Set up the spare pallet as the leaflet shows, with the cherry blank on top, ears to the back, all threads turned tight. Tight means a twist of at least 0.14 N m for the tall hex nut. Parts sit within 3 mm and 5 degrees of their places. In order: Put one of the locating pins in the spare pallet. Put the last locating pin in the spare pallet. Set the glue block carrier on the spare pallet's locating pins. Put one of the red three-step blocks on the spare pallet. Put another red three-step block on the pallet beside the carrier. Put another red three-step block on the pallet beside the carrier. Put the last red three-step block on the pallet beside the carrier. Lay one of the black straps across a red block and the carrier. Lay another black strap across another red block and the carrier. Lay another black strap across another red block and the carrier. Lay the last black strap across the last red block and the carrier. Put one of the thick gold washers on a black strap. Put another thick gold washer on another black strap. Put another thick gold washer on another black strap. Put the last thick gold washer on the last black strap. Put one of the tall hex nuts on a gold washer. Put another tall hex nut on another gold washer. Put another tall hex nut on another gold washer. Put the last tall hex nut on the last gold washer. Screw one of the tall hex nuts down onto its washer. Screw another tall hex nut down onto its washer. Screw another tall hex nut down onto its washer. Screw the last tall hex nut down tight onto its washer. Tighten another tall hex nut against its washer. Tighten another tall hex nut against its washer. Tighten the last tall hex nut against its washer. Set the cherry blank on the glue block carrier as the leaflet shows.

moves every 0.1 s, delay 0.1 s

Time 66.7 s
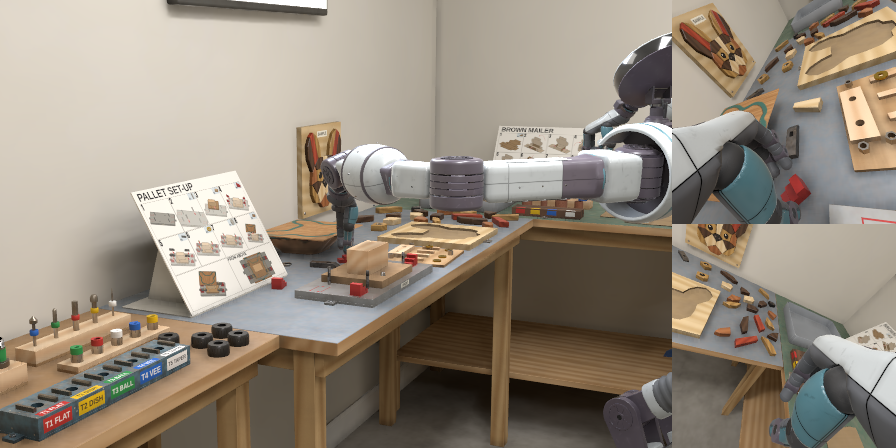C511 R701591959500600500436500577014t522534653i523582655m508555593e830567941 L504637856500600500507500400043t521474653i534410655m509410654e562577736

L502517501
L501512500
L500506500
hold
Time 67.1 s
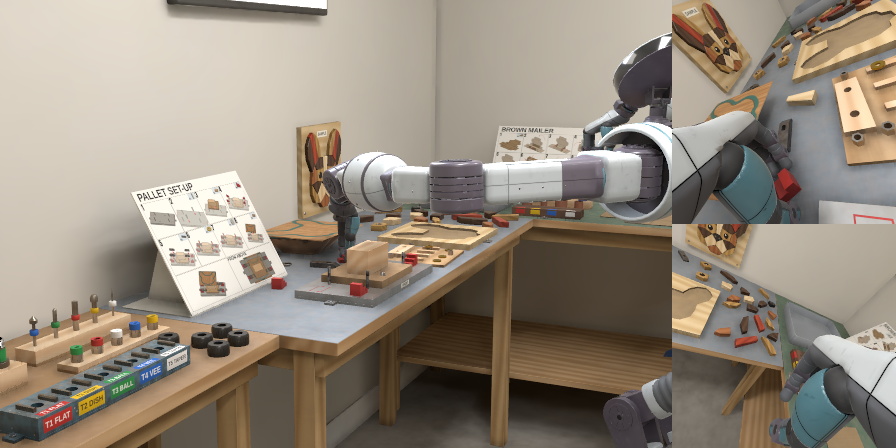C511 R701591959500600500436500577014t522534653i523582655m508555593e830567941 L505643856500600500507500400043t521474653i534410655m509410654e562578736

L500501500
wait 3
Lt500496500i500504500m500503500
Lt500492500i500507500m500507500
Lt500489500i500510500m500510500
Lt500488500i500511500m500511500
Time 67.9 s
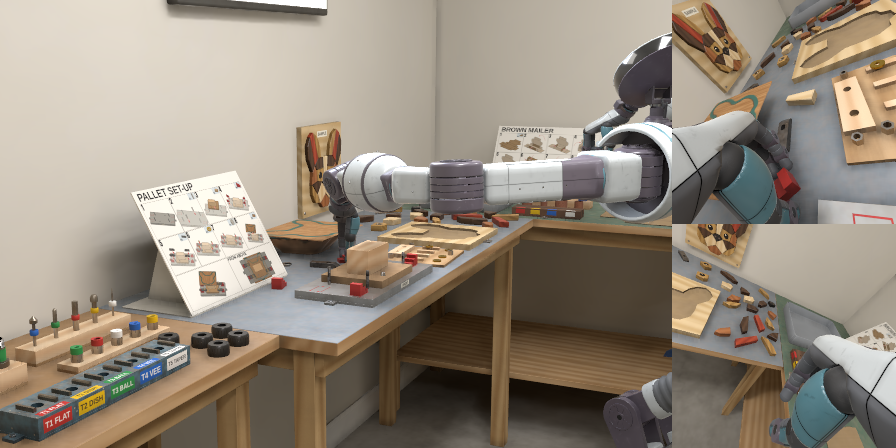C511 R701591959500600500436500577014t522534653i523582655m508555593e830567941 L505643856500600500507500400038t521472653i534414655m509413654e562579736

Lt500489500i500500499m500506500
Lt501498499i500501499m500499499
Lt501493497i499503498m499500498
L500501501t502491496i499507498m499504497
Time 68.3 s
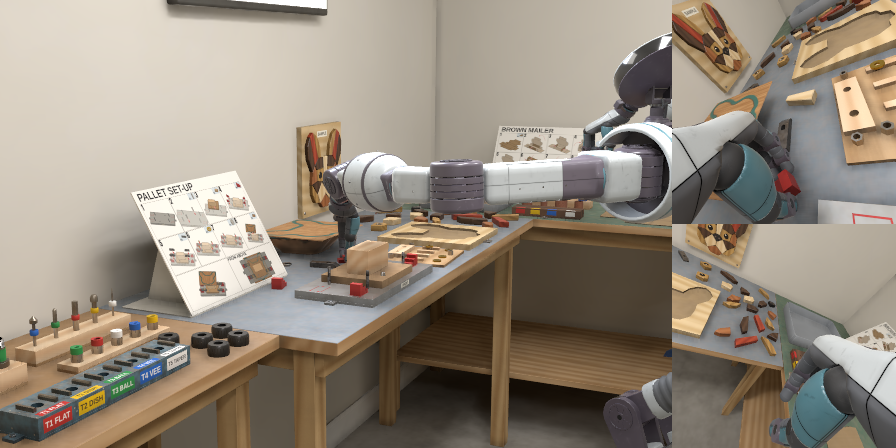C511 R701591959500600500436500577014t522534653i523582655m508555593e830567941 L505643856500600500507500400024t521464654i534418654m510421655e562579736

L500497501
L500493500t501489498i499508499m500506499
L501486499500499500500m500505499
L502480498500497500500
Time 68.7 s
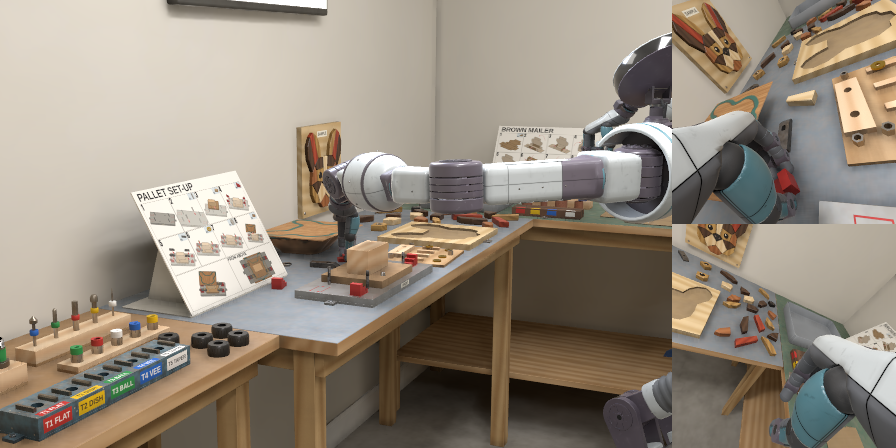C511 R701591959500600500436500577014t522534653i523582655m508555593e830567941 L505642856500600500507500400022t521463652i534420654m509421653e562578736

L506475494500489500500t502487497i499508498m500506498
L510475488500479500500
L515480482500472500500
L518485480501469500500
